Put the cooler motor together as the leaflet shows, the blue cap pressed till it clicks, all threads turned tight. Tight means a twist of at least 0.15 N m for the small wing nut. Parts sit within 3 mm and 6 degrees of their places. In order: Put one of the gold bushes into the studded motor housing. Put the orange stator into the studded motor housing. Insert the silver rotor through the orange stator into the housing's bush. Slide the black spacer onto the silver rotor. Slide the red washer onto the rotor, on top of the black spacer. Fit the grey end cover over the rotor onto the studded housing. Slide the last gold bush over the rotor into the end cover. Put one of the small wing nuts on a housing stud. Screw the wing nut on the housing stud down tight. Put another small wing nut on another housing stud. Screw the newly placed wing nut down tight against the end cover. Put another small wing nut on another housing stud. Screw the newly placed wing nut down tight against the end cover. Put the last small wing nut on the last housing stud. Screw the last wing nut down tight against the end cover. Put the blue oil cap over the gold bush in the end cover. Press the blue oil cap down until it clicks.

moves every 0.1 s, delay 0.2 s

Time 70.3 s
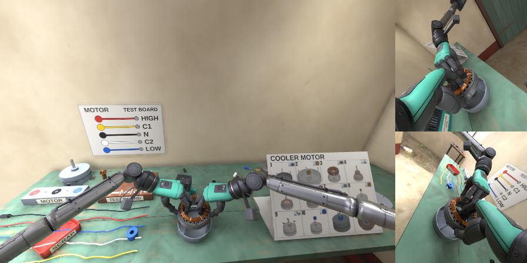C522 R509618340481598509404480521020t514529624i525564625m507563625r490543556l478542551e605561279 L485615343529596505404529503021t515472624i524435625m506437625r490457556l478458551e405578274

hold
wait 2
Lt499470489
hold
hold
R500500500 L500499499
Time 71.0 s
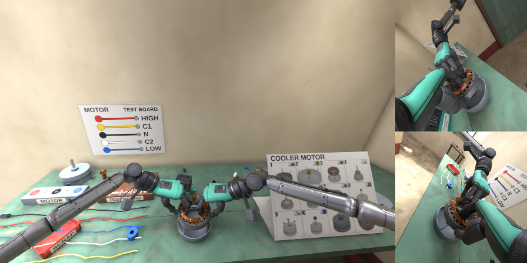C522 R509618339481598510404480521020t515529624i525564625m507563625r490543556l478542551e605561279 L485616343529596505404529503021t515472624i524435625m506437624r490457556l478458551e405578273

R500502500 L500502499
R500506499 L500506498e500501499
R500510499 L500510498e501502499
R500512499 L500512499e502504498
R500511500 L500511499e502505498
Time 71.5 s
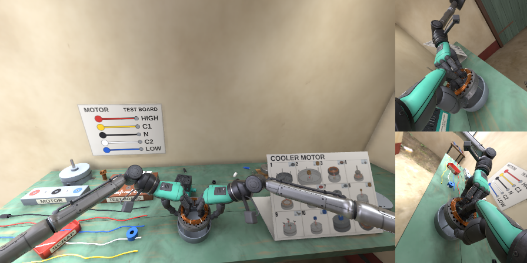C522 R509621339481598509404480521020t515529624i525564625m507563625r490543556l478542551e604562279 L485619343529596505404529503021t515472624i524435625m506437625r490457556l478458551e405578273

R500509499 L500509498e501504498
R500507499t504528489i497487495m498485493 L500507498e501503498
R500504499 L500504498
R500503499 L500503498
R500501499 L500502498
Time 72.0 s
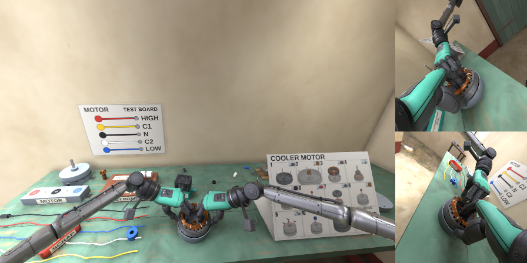C522 R509628339481598509404480521020t515529624i524564625m507563625r490543556l478542551e603565279 L485625343529596505404529502021t515472624i524435625m506437625r490457556l478458551e407580273

R500502499 L500501498
R500502500
hold
hold
L500501499
R500502501 L500501500500500499500
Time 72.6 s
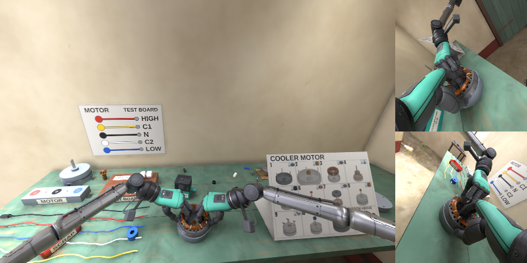C522 R509629340481598510404480521020t515530624i524565625m507564625r490543556l478542551e603565279 L485626344529596505404529502021t515472624i524435625m506437625r490457556l478458551e407581273

L500501499
L500501498500500499500
R499502499500499501500 L499501497500499500500
L499501496
R500502498 L500501496500501499500
R501502497499502500500 L501501497500503499500
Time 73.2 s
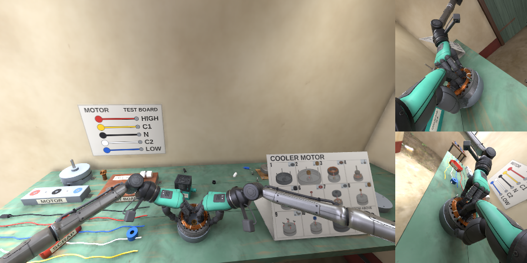C522 R509629340481598510404480520020t514530624i524565625m507564625r490543556l478542551e603566279 L485626344529596506404529500021t514472624i524435625m506437625r490457556l478458551e406581273

L502501499500503499500
R502501499500502501500 L502501500500503499500
R501501500500502501500 L501501501
R500502501
R500502501500499500500
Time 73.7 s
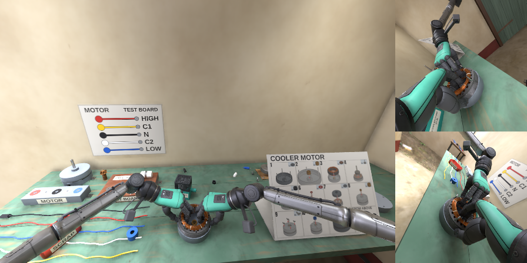C522 R509629339481598510405480523020t514530624i524565625m507564625r490543556l478542551e603565279 L485626344529595505404529503021t515472624i524435625m506437625r490457556l478458551e407581273

R499502501 L500501498500500500500
R499502500500499501500
R500502499 L500501497500500499500
hold
hold
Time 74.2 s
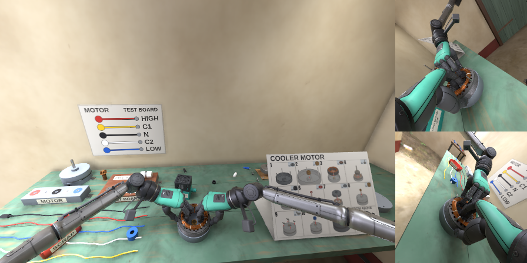C522 R509629340481598509404480522020t515529624i524565625m507564625r490543556l478542551e603566279 L485626344529596505404529503021t514472624i524435625m506437625r490457556l478458551e407581273

hold
R500504499t503514496i499493498m499492496 L501503498t499485496i499507498m500507497
Rt499500500i500499500m500499500 Lt499500500i500501500m500501500
Rt500499500i500501500m500501500 Lt500501500i500499500m500499500
Rt500499500i500502500m500502500 L500503499t500502500i500499500m500499500
Rt500499500i500502500m500502500 L499503499499500500500t501502500i500498500m500498500
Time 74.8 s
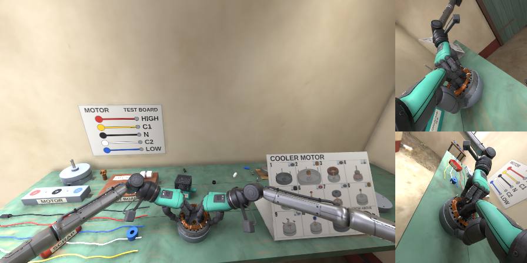C522 R509629340481598510404480522021t514528624i524565625m507564625r490543556l478542551e603566279 L485626344529595506404529502022t514473624i523434625m506436625r490457556l478458551e407581273

Rt500498500i500503500m500503500 Lt501502500i500497500m500497500
Rt501491500i500508500m500508500r500498504l500499501 Lt501508500i500492500m500491500r500502503l500501503
Rt501490500i500506500l501498505 Lt501509500r500503504
Rt502491500i500504500r500498507l500499504 L500502500t501508500i500496500m500494500r500502506l501502506
Rt501498500l500499503 Lt501502500l501501503
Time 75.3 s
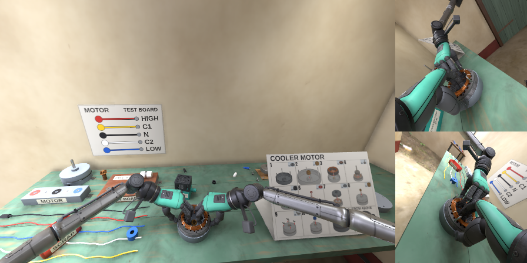C522 R509630340481598510405479522035t514522624i524572625m507571626r490542558l478541552e603566279 L485627343529595505404529502035t515479624i523428625m506430625r490458558l478459552e407581273

Rt500501501r500499504l500500502 Lt500499500m500498500l500500503
Rt500503500m500502499r500500502 Lt500498500r500500502l500500502
R500500499500500499500r500500502l500500502 Lt500498500m500498500r500500502
Rt500501500m500502500 Lr500500502
Rl500500502 Lm500497500r500500502l501500501
hold
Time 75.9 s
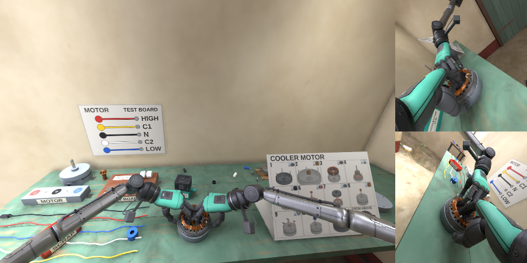C522 R509630340481598509405479522040t516519624i524574625m506574625r490540565l478540557e603566279 L485627343530595505404529502041t515482624i523425625m506427625r490460564l478460558e407581273

R499498500l501500501 L500497500m500497501
R499495500l501499501 L500493500l500501501
R499489500 L500486500
R500483499 L500478500
R501477499 L497471500
R504472498 L492466500e489484501
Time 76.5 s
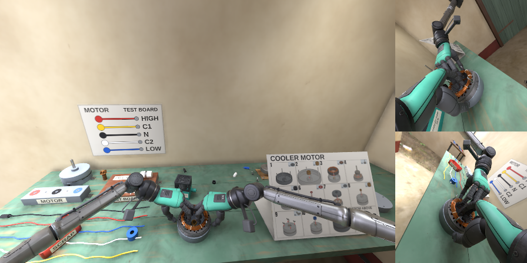C522 R509628340481598509405479522040t516519624i524574625m506574625r490540566l479539560e603565279 L485624343530595505404530502041t515481624i523425625m506426626r490460566l479461560e406581273

R508468498 L485464500m500500499
R513465497 L480463500m500501499
R516465496m500499500e513484490 L481468500
R517467496e512484490 L486477500m500501500
R514473497 L492487501
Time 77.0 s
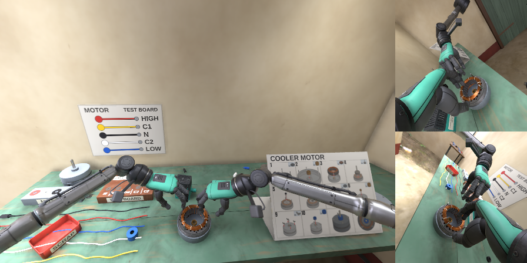C522 R512612339482598510405480522040t516519624i524574625m506575625r490540566l479539560e607559277 L479606343529595505404529502041t515481624i523425625m506425625r490460566l478461560e401573273

R510481498 L497495500
R505490499
R502496499
hold
hold
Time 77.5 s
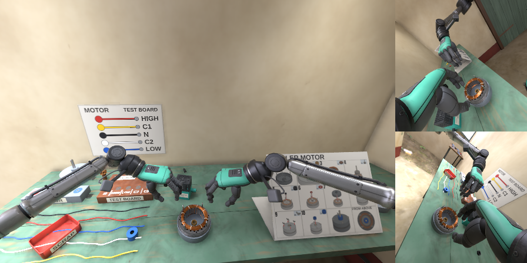C522 R519600337482598510405480522040t516519624i524574625m506574625r490540566l479539560e612554272 L475600343529595505404529502041t515481624i523425625m506426625r490460566l478461560e398571272

hold
hold
L500500500
R500501501 L500501501
R500501502
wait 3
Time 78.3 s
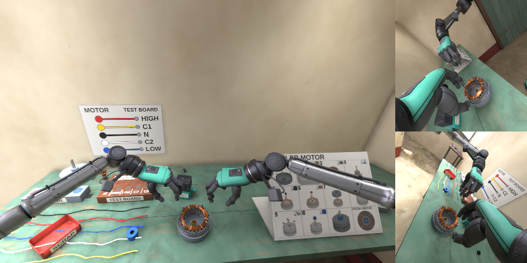C522 R519600338482598509405480522040t516519624i524574625m506574625r490540566l479539560e612554272 L475600344529595505404529502041t515481624i523425625m506426625r490460566l478461560e399571273

Rt499499500i499502500
Rt499493501i498510502m499492497
Rt500482501i496520501m498478480
Rt500477500i493526499m499471461
Rt500476498i494518498m501481456
Ri496511497m501493473
Rm501499489
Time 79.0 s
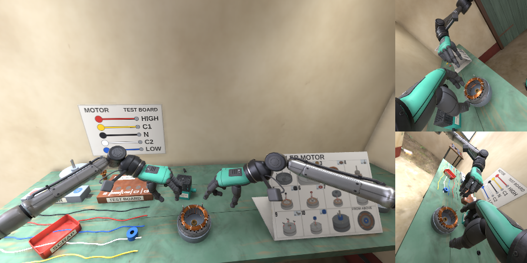C522 R519600338482598509405480522059t515499625i518600626m505546594r490540566l479539560e612554273 L475600344529595505404529502041t515481624i523425625m506426625r490460566l478461560e399571273

Rm500500497
Rm500500498
R501496501501501501500t500506501i499495501
R504492503502503502500t500512502i499489502
R509483506504507504500t500516501i499489501
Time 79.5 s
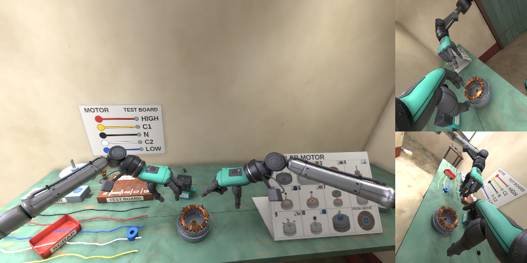C522 R519600338481598510405480522072t515488623i516606624m506544574r490540566l479539560e612554273 L475600344529595505404529502041t515481624i523425625m506426625r490460566l478461560e399571273

R514473510506511506500t500513500i500488500
R517466513508514507500t500511500i500489500
R520462516509516508500t500511500i500488500
R521460517510517509500t500514500i500488500
R521458517510517509500t500512500i500488500
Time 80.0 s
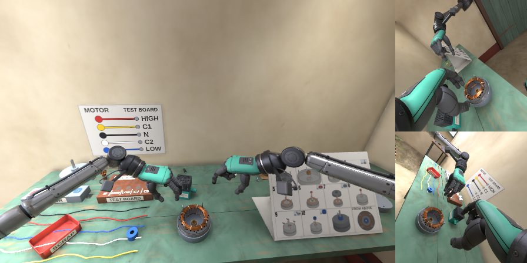C522 R525587344475594524413468536042t515508624i515586625m506544574r490540566l479539560e616551266 L475600344529595505404529502041t515481624i523425625m506426625r490460566l478461560e399571273

R520459516510517509500t500509500i500489500
R520459517510517509500t501501500i501495500
R519461516510517508500t501512497i502486497m500500498r500500498l500501498
R518464515509516508500t500502500i500498500m500500501r500500501l500501500
R514471512507513507500t500505499i500494499m501500500r499500500l500500499
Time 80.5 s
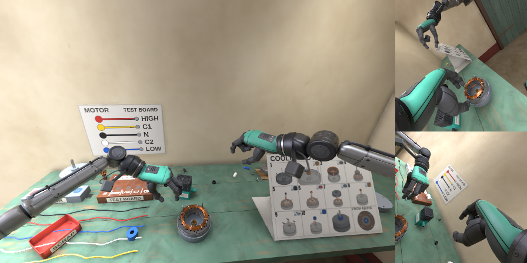C522 R536564354472583549434446553020t515522624i515571625m506543574r490540566l479539560e622547256 L475600344529595505404529502041t515481624i523425625m506426625r490460566l478461560e399571273

R510479509505509504500t501512497i501488497m500500497r500501498l500500498
R506488505503505502500t500498501i499503501m500500501r500500501l500500501
Rm500500502r500500501
hold
hold
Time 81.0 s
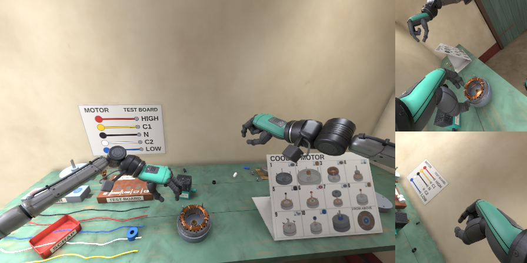C522 R542552359475575562449436557008t516530623i516563625m506543573r490540565l479539559e622546254 L475600344529595505404529502041t515481624i523425625m506426625r490460566l478461560e399571273

B502498500
B507493500
B515486499
B523479499
B529473499
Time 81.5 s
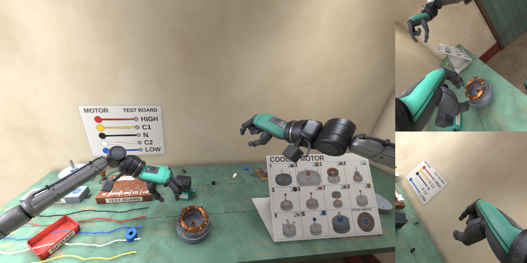C522 R542552359475575562449436557017t515525625i515569626m507543575r490540566l479540560e623546254 L476600344530595505405530502041t515481624i523425625m506426625r490460566l478461560e399571273

B533469498
B536468498
B536468498
B533469499
B529472499
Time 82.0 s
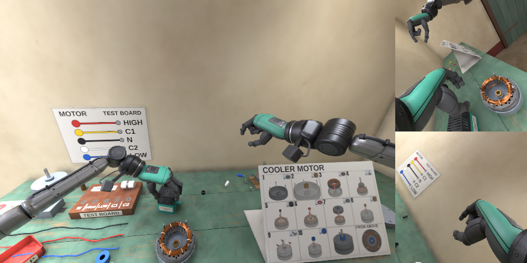C522 R542553359475575562449436557017t515525625i515569626m507543575r490540566l479540560e621546252 L475600344529595505404529502041t515481624i523425625m506426625r490460566l478461560e397571270

B524478499
B517484499
B509491499
hold
hold
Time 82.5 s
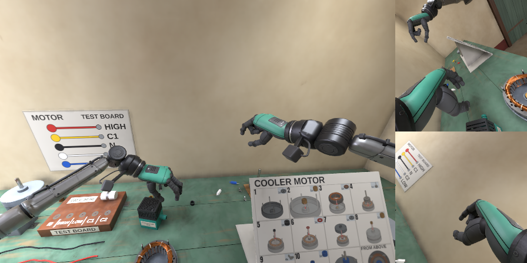C522 R542553359475575561449436558017t515525625i515569626m507543575r490540566l479540560e621546252 L475600343529596504404529502041t515481624i523425625m506426625r490460566l478461560e398571271

hold
hold
hold
R504505505497502500500
R508509507495505500500
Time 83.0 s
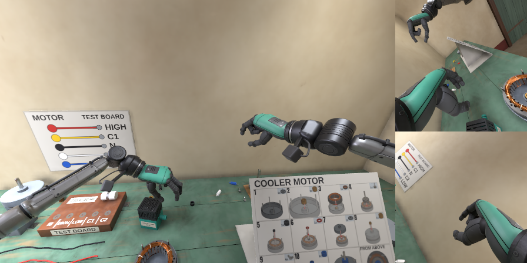C522 R542553359475575562449436557017t515525625i515569626m507543575r490540566l479540560e623546254 L475600344529595505404529502041t515481624i523425625m506426625r490460566l478461560e399571273

R514517513490509500500
R520525520486513500500
R524531525483516499500
R526534528482517499500
R526534528482518499500
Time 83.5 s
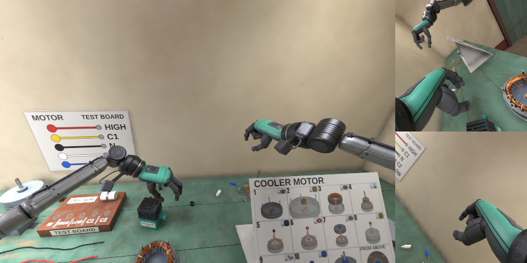C522 R550562366484585551459447575017t515525625i515569626m507543575r490540566l479540560e621547258 L475600344529595505404529502041t515481624i523425625m506426625r490460566l478461560e399571273

R526534527482518500500
R527533527482517500500
R527534527482517499500
R526532526483517499500e476501530
R523529524484515499500e475500527
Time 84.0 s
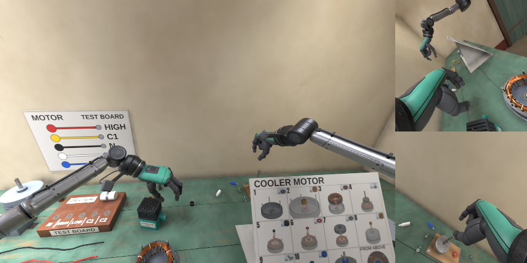C522 R565581380496597522487478597017t515525625i515569626m507543575r490540566l479540560e614550271 L475600344529595505404529502041t515481624i523425625m506426625r490460566l478461560e399571273

R517521518488511499500e478500522
R511514511493507499500
R505506505
R502501501
hold
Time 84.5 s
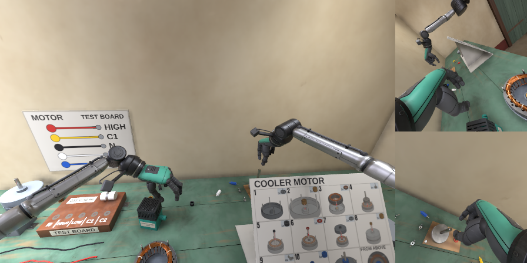C522 R574594388499600500508500600017t515525625i515569626m507543575r490540566l479540560e602551283 L475600344529595505404529502041t515481624i523425625m506426625r490460566l478461560e399571272

R500499500
hold
hold
R500503499
R499508499500501500500
R499515498
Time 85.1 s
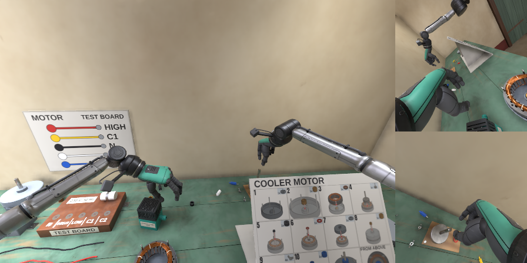C522 R574594388500600500508500600017t515525625i515569626m507543575r490540566l479540560e602551284 L475600344529595505404529502041t515481624i523425625m506426625r490460566l478461560e399571273

R498520498
R498522498
R499522498
R499518499
R500514499
